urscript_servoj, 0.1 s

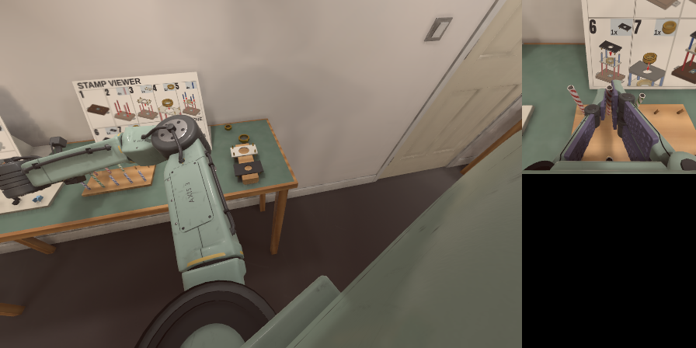R joints 19 101 -100 90 45 -86 -81, 919 161 79, 77 -31 -55, -38 -93 0, 6. Torso joints 586. Base. Camera 222 -45 514, 56 -38 -74, -56 -83 0
servoj([0.3317, 1.7663, -1.7405, 1.5755, 0.7811, -1.5003, -1.4209])
rq_move(241)
set_torso([0.586])
set_base([0.000, 0.000, 0.0000])

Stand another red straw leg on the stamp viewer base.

servoj([0.3333, 1.7734, -1.7317, 1.5755, 0.7883, -1.5044, -1.4286])
rq_move(255)
